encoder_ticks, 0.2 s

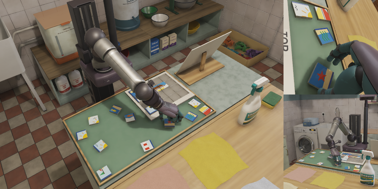R joints 24 45 32 73 14 46 -66, 668 47 45, 1 2 -100, 60 80 2, 57, tips 15 11 125, 24 83 125, 6 83 125, -10 41 66, -22 40 59. Torso joints 511. Base. Camera 1216 -446 950, -60 37 -70, 57 82 -5
2326,2555,2407,2875,2209,2577,1299,57,15,11,125,24,83,125,6,83,125,-10,41,66,-22,40,59,511,0,0,2048

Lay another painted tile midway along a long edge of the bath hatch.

2328,2564,2409,2881,2208,2566,1290,57,15,10,124,24,83,125,6,83,125,-10,41,65,-21,39,58,511,0,0,2048
